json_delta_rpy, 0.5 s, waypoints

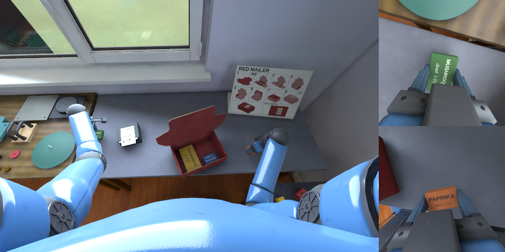R 411 -360 77, 19 7 -98, 38 -93 1, 70. L 538 529 58, -1 17 -99, 100 7 0, 58. Base. Head -2 59. Camera 97 -3 867, 51 -2 -86, -4 -100 0

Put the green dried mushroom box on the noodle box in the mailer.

{"right": {"position": {"x": 99.8, "y": 59.7, "z": 45.9}, "rotation": {"roll": 2.1, "pitch": -3.9, "yaw": -22.2}, "grip": 0.74}, "left": {"position": {"x": 1.2, "y": 0.0, "z": -0.4}, "rotation": {"roll": 0.0, "pitch": 0.1, "yaw": 0.0}, "grip": 0.59}, "base": {"forward": 0.1, "left": 0.1, "turn_left": 0.0}}
